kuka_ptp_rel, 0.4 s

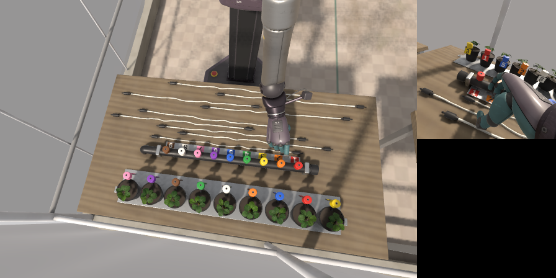R joints -12 67 5 102 -6 -41 24, 586 202 46, 19 38 -91, 98 0 20, 36, tips 16 10 118, 16 79 111, 6 43 75, -10 40 66, -21 39 60. Torso joints 796. Base. Camera 867 10 909, -30 -11 -95, -14 99 -7

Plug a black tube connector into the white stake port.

PTP_REL {A1 0.05, A2 0.23, A3 0.00, A4 -0.11, A5 -0.06, A6 -0.11, A7 -0.01}
GRIP(13.4)
SET_thumb({thumb_x 1.3, thumb_y 13.8, thumb_z -3.9})
SET_index({index_x 1.1, index_y -10.9, index_z 0.5})
